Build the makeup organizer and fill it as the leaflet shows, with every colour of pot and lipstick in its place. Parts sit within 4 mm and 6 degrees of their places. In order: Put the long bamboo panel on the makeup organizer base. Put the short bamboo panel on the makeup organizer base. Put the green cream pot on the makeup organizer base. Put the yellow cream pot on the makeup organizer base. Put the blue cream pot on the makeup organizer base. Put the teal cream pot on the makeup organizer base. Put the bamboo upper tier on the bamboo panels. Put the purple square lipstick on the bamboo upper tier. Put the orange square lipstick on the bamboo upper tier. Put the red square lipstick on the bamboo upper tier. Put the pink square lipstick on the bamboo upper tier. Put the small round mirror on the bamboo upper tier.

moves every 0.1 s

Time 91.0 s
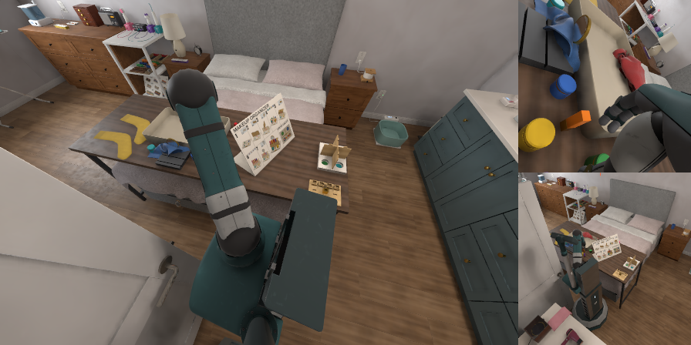C555 R432674413512599507446500584058t515511624i521583626m504584626e464550340 E430555

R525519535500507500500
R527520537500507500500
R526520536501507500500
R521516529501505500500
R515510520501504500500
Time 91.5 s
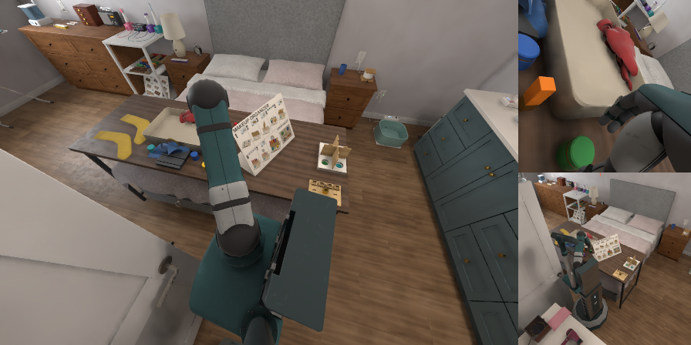C555 R444684431513599506457500590058t515511624i521583626m504584626e468561352 E430555

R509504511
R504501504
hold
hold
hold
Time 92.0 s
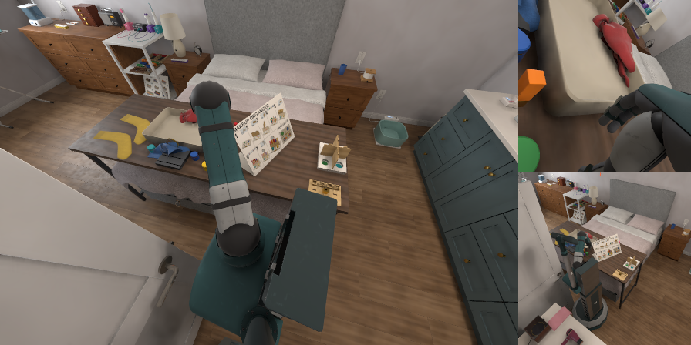C555 R446685433512599506458500591058t515511624i521583626m504584626e468563353 E430555

hold
hold
R498499495501497498500
R496498489502494497500
R493496483503491495500
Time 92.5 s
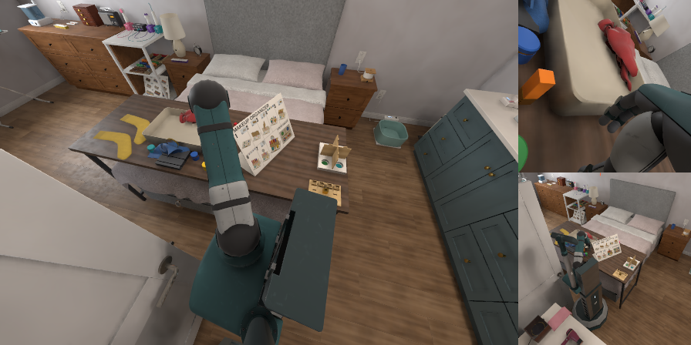C555 R445684430515598509453499588058t515511624i521583626m504584626e468561352 E430555

R491496478504488494500
R489496475505486493500
R489495474505486493500
R489495474505486493500
R489496474505486493500
